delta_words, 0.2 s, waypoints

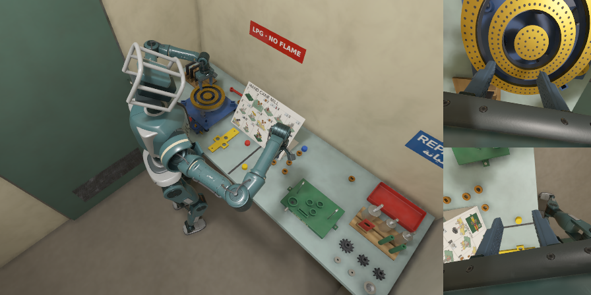R 216 980 589, 1 100 0, -69 0 -72, 46. L -122 1132 1245, -1 100 0, -81 0 -58, 66. Base. Camera 2153, -1 83 56, 100 2 0

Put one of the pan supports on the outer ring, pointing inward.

R right 0 L left 9 down 3 away 36 tipaway 1 ccw 21 tipleft 1 B500500500
